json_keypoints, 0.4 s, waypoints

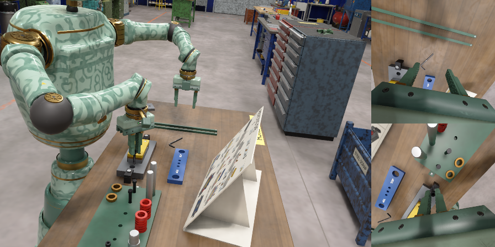R 361 -139 138, 0 -2 -100, -49 -87 2, 12. L 382 269 164, 1 -1 -100, 97 25 0, 66. Base. Camera 786 -957 663, -28 87 -42, 94 34 9
{"right": {"points": [361.1, -136.8, 258.3, 368.4, -125.0, 138.1, 352.9, -152.7, 138.6]}, "left": {"points": [381.2, 270.3, 283.6, 423.5, 279.4, 163.8, 340.5, 258.2, 163.5]}, "base": [0.0, 0.0, 0.000]}

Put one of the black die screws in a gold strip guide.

{"right": {"points": [330.8, -40.7, 254.7, 332.7, -32.6, 134.6, 327.0, -51.8, 134.9]}}
